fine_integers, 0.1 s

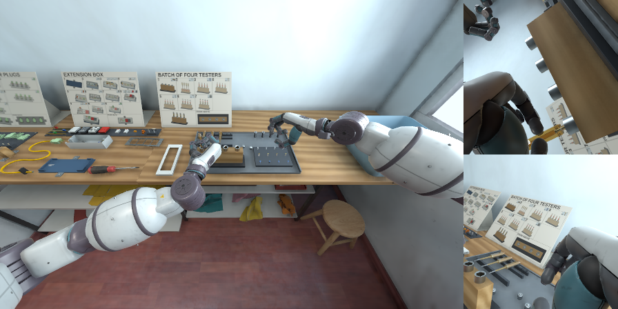R 728 -170 142, 14 52 -84, 84 39 38, 10, tips 24 37 133, 26 80 135, 8 54 93. L 722 127 149, 88 47 4, -47 87 -13, 0, tips 25 -43 133, 28 -71 136, 9 -55 79. Base. Head 0 45. Camera 231 0 545, 71 0 -71, 0 -100 0
72773,-17017,14248,-14404,-24973,-8176,973,2441,3675,13304,2620,7970,13495,838,5406,9286,72222,12677,14908,-4744,14584,2873,0,2456,-4272,13321,2768,-7066,13560,872,-5536,7859,0,0,0,2,7856

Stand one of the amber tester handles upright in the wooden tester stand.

72775,-17018,14254,-14404,-24974,-8178,961,2431,3700,13300,2604,7984,13477,833,5412,9229,72219,12674,14310,-4739,14581,2866,0,2613,-5074,13006,2896,-6283,13097,873,-5538,7850,10,5,-4,-2,7856
